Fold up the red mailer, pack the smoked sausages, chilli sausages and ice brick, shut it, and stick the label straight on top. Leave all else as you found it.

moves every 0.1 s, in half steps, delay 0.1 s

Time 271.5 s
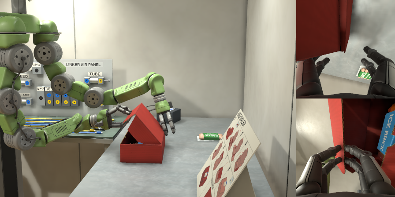C510 R476592658598485491515599499000t518483645i518500644m482500644r482482645e369600601 L524614677529594481508517598089t519553647i518448647m482447647r482553647e431575695

Rt500499500i500501500m500501500r500499500
Rt500499500i500502500m500502500r500499500
Rt500498499m500502499r500498500 Li500494499
R500500498500500500500t500498500i500502500m500503500r500498500
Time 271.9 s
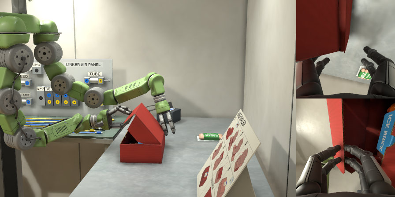C510 R477592658599486491514599499005t518481645i518502645m482501644r482480645e369600601 L524614677529594481508517598089t519553647i518447646m482447647r482553647e431576695

Rt500491500i500514501m500515501r500490501
Rt500483501i500526502m500527502r500481501
Rt500479501i500528502m500527502r500477501
Rt500482500i500521501m500520501r500480500 Li500495500
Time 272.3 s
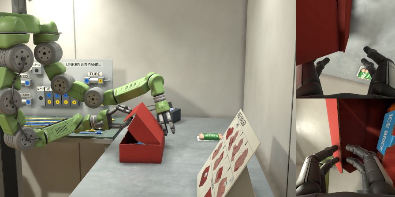C510 R476593658599486491514599499026t518471646i518513645m482514645r482471646e369600601 L524614677529594481508517598090t519553647i518446646m482447647r482553647e431576695

Rt500489499r500486499
Rt500497500i500496499m500497500r500498500 Li500496500
Rt500512500i500484497m500485498r500517500
Rt500521499i500475494m500476494r500529498 Li500497500
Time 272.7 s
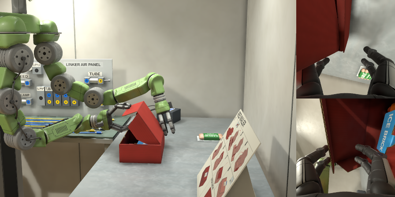C510 R477593658599486491514599499065t518451646i518532646m482532646r482450645e369600601 L524614677529594481509517598092t519553647i518445647m482447647r482553647e431576695

Rt500523498i500477493m500477493r500531496 Li500498500
Rt500518497i500483494m500483494r500524495
Rt500509499i500493500m500493500r500513498
Rt500501501i500502504m500502504r500502501 Li500498499
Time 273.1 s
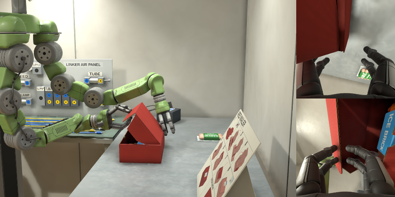C510 R477592658599486491514599499012t518477644i518505639m482505639r482477643e369600602 L524614677529594481509518598091t519553647i518446647m482447647r482553647e431576695

R497496497500500508500t500499502i500503505m500503505r500501502
R490486494503500522500m500503503r500500502 Li500499499
R484478494504498532500t500500501i500502502m500502502r500500501
R480478494504498536500t500499500i500502501m500503501r500499500 Li500499500
